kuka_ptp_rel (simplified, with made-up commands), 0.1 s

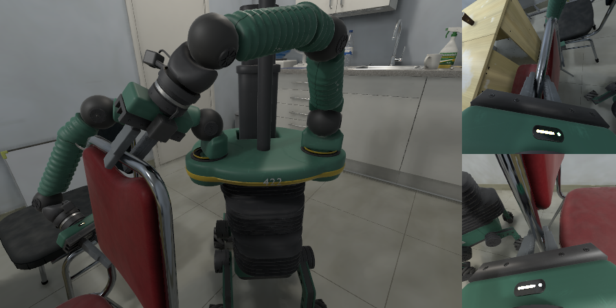R joints 71 69 -1 79 37 82 16, 316 -473 513, 36 75 -55, 92 -38 9, 22. L joints -25 35 28 67 21 53 72, 422 -326 862, -7 -70 -72, -61 60 -52, 22. Torso joints 325. Base. Camera 796 -129 1029, -92 1 -39, 2 100 -3

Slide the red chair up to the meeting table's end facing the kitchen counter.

R: PTP_REL {A1 -0.03, A2 0.00, A3 -0.05, A4 0.00, A5 -0.08, A6 -0.01, A7 -0.01}
R: GRIP(61.8)
L: PTP_REL {A1 0.05, A2 -0.16, A3 0.07, A4 0.24, A5 0.09, A6 -0.17, A7 -0.03}
L: GRIP(61.9)
